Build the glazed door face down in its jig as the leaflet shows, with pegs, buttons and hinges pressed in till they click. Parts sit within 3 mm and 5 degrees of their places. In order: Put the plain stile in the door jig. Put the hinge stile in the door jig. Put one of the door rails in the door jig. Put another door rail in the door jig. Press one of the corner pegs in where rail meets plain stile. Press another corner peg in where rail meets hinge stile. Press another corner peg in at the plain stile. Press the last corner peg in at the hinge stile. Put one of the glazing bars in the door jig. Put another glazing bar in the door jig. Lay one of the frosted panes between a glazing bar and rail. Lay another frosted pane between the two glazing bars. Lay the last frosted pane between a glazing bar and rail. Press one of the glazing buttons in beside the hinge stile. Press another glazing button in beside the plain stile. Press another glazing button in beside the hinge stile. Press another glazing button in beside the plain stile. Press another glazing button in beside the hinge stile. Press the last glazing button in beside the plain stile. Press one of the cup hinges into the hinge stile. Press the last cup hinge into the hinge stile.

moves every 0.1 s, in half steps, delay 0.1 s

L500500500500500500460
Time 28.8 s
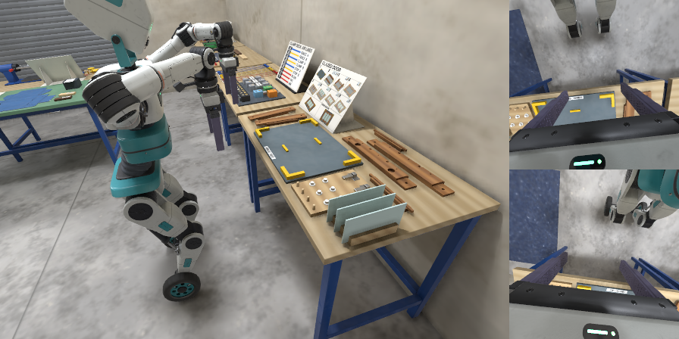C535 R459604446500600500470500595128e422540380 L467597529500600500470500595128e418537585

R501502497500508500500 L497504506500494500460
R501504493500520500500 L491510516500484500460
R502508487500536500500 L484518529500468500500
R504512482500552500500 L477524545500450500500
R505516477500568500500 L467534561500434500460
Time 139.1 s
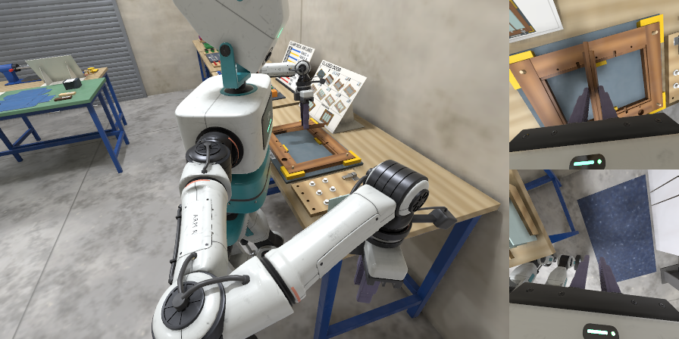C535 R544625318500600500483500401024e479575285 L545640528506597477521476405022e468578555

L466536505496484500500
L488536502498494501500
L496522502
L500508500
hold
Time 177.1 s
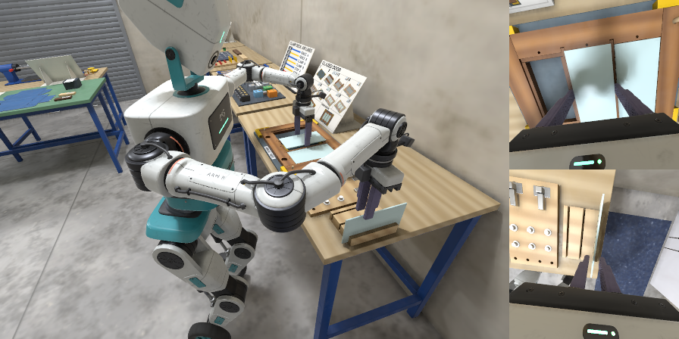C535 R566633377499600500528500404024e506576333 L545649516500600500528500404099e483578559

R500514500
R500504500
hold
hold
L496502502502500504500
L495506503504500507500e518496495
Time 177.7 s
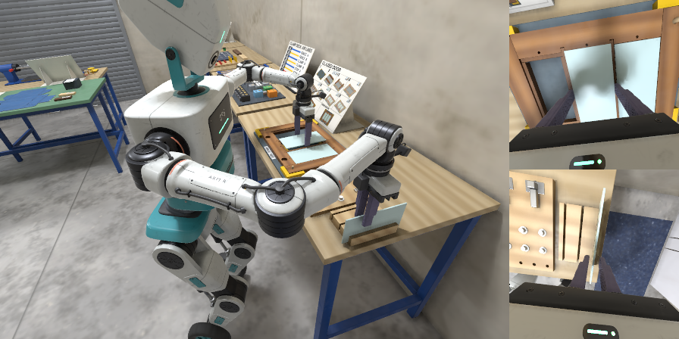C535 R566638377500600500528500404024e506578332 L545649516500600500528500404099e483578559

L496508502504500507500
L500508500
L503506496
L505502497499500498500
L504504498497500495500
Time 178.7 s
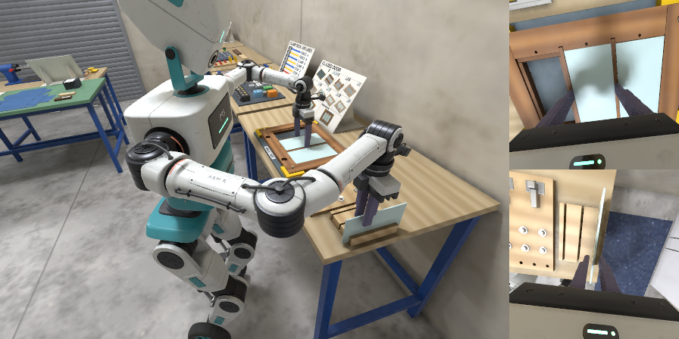C535 R566638377500600500528500404024e506578332 L545651516500600500528500404099e483577559

R500500500500500500476 L498502501500500500514
L500502500500500500511
hold
hold
hold
hold
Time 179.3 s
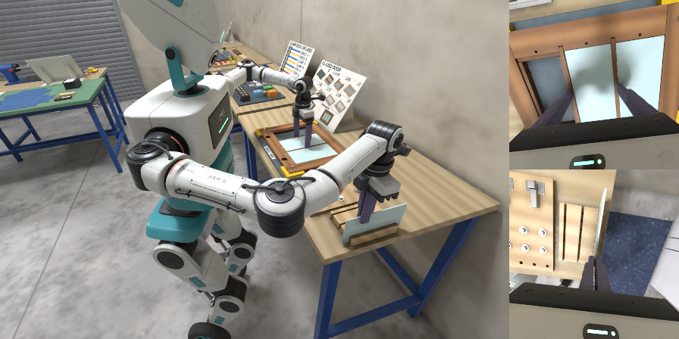C535 R566638377500600500528500404003e506578332 L544651516500600500528500404110e483577559

R500492500 L500494500
R500476500 L500478500
R501454502 L504458486492500498500
R498436505 L510444465478500494500
R495438523504500500500 L516446446467500490500
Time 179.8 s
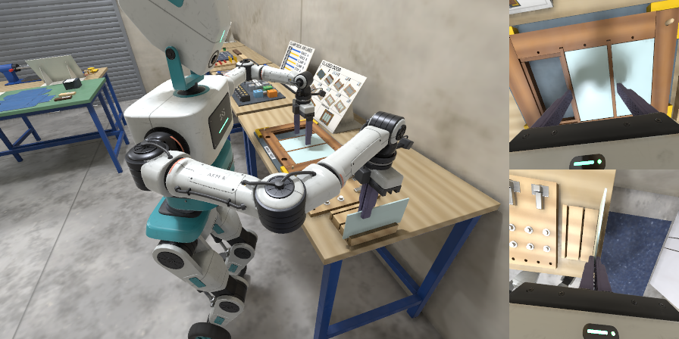C535 R566629377500600500528500404003e506574333 L545643513502600492528492404110e482576560

R490458549513500502500 L522454431457500487500
R485482577519500506500 L525460425451500486500
R480496605524500507500 L525460425451500486500
R475502621527500508500 L524458423451500486500
R473502626530500509500 L523458426452500487500
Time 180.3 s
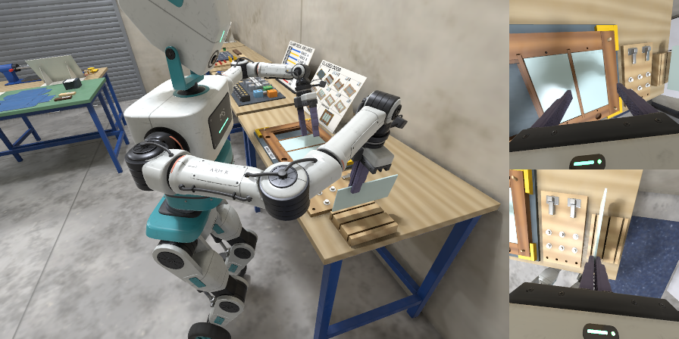C535 R562624397495599516528516405003e508573338 L551633495513589456525454415110e477575561

R473500626530500509500 L520464437459500488500
R475502625530500509500 L515472453469500489500
R475500625529500507500 L508484473481500494500
R474500624530500509500 L503494489492500498500
R474498624532500508500
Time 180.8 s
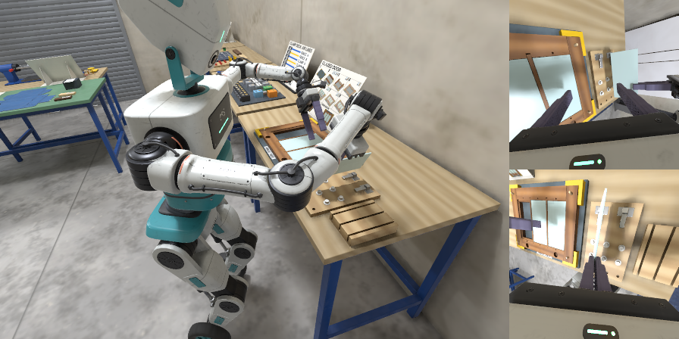C535 R554624435486589544525546415003e512582352 L555625482520571432520430432110e475575562

R475500625532500508500 L500500500
R477498620529500507500e500542555
R478498610526500506500e497536549
R482498587521502505500e497528540
R487498560515502503500e496520527
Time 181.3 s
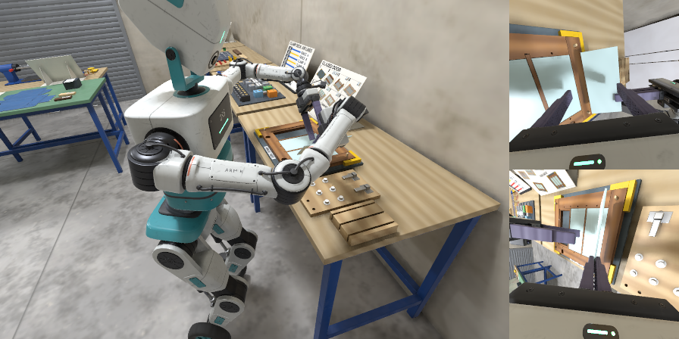C535 R548624463481575563521566428003e513590364 L555625482520571432520430432110e475576562

R493500533510500501500
R499500514
hold
hold
hold
hold
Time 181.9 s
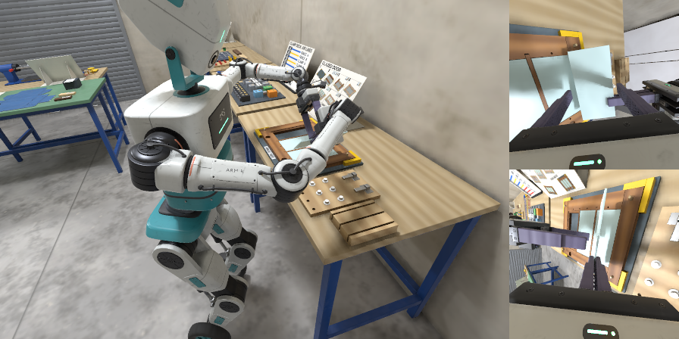C535 R547624470480571568520570432003e512592369 L555625482520571432520430432110e475575562

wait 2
L502508492
L505516484
L506518481
L507516483
L503512489
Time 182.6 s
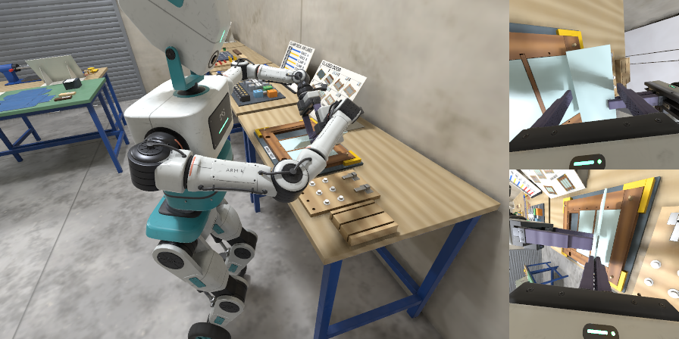C535 R547624470480571567520570432003e512592369 L556628479520571432520430432110e477576561

hold
L500500500499500498500
hold
hold
L500500500500500500460
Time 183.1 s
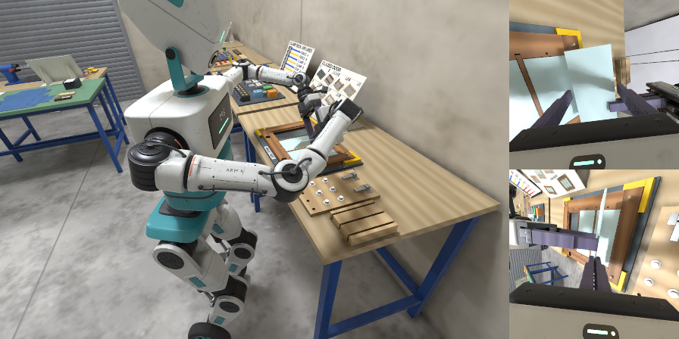C535 R547624470480571567520570432003e512592369 L557629478520571432519429432110e478576561

L500500500500500500460
L500500500500500500460
L498500501500500500460
L498500501500500500490
L500500500500500500490
L500500500500500500490
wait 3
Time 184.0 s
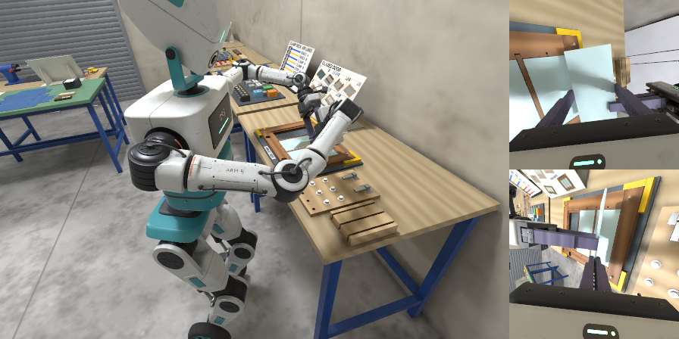C535 R547624470480571567520570432003e512592369 L556629478520570432519429432099e478576561

hold
hold
R500500500500500500521
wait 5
R501492493
R504482482
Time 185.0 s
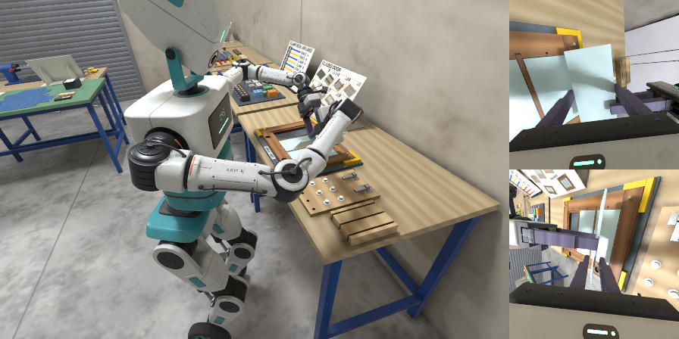C535 R547623470480571567520570432024e512592368 L556629478520571432519429432099e478576561

R508470464500502500500 L499500510503500501500
R509460445498502501500 L492504527509500504500
R499466423493504499500 L484510554517500507500
R484484404488506495500 L474516582527500508500
R473502387484508495500 L466522605537500509500
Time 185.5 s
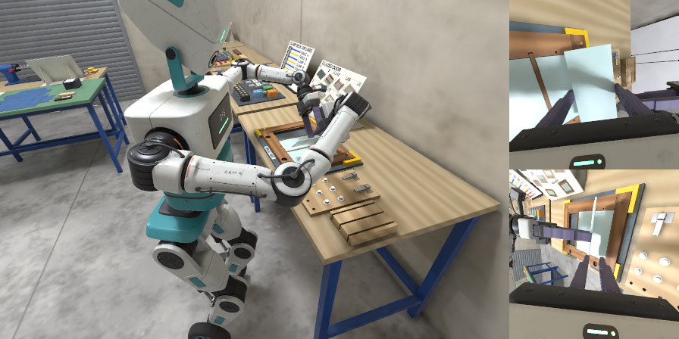C535 R547615455483574565519568429024e512589353 L554631486518577439522437426099e474575562

R467510381480510497500 L463524620543500513500
R466512379480512497500 L463524628544500515500
R466512379480510497500 L460522631544500515500e480500504
R465510378479510500500 L459522629543500513500e480500504
R466510379479510500500 L463520628543500513500e482500505
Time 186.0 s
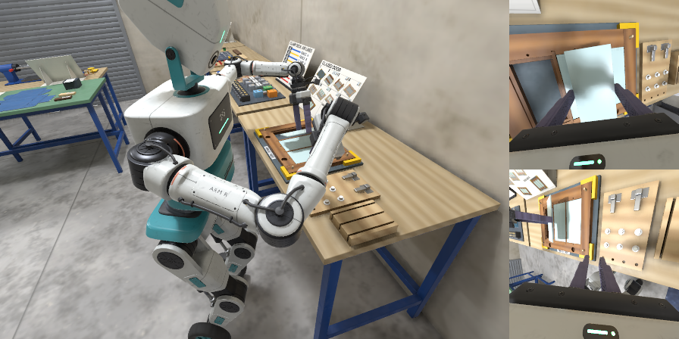C535 R539618422493585553514553417024e502588327 L544637520508596474527473408099e467574563

R466510379479510500500 L466524610536500512500e489498504
R465510378479510500500 L474536582528500510500e492500502
R464510376478512501500 L485542552519500506500
R464510376478512501500 L494542522
R465510378480510502500 L498530505
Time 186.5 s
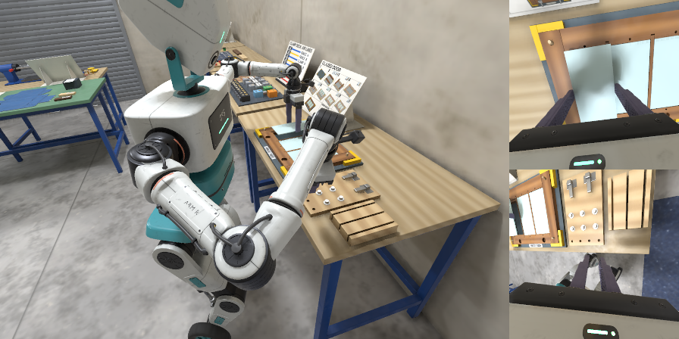C535 R529620389499593536504536407024e485584307 L537646542500600499528499404099e465574564

R465510378480510502500
R464510376479512503500 L499502498
R464508376479512503500
R464508376479510503500
R464508376479510503500
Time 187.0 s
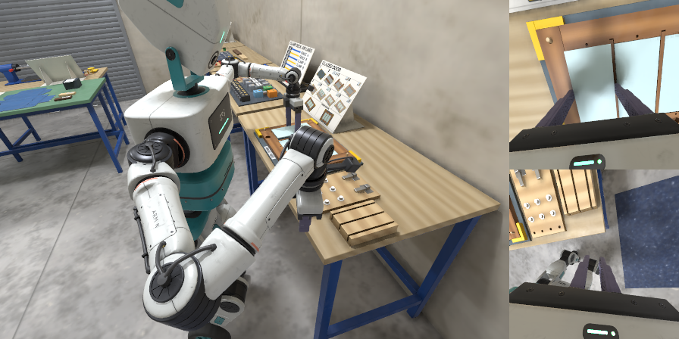C535 R520623355502598519493519402024e463581295 L537649543500600499528499404099e465574564

R465508382479510503500
R467508390481510503500
R474506411484508504500
R482504437488506502500
R490502465
